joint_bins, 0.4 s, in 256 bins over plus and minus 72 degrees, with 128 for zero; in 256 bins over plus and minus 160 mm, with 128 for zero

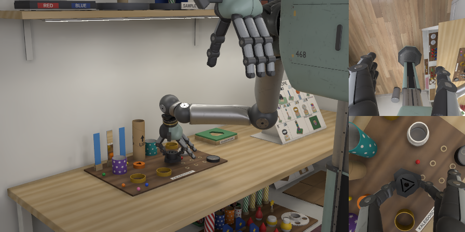R joints -17 13 47 97 32 -92 142, 170 -678 58, -21 -28 -94, -79 61 -1, 42, tips 0 -31 145, 23 90 139, 0 28 146, -23 90 139. L joints 145 20 -119 104 -71 47 -102, 476 99 529, 0 0 -100, 0 -100 0, 126, tips 0 76 145, 23 -74 147, 0 -74 147, -23 -74 147. Torso joints 856. Base. Camera 978 740 634, -48 -84 -25, -87 50 0

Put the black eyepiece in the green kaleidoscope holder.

129 127 152 129 115 140 101 54 128 128 128 128 126 129 128 127 128 128 126 129 128 128 128 128 128 128 128 255 128 128 128 128 128 128 128 128 128 128 128 128 128 128 128 128
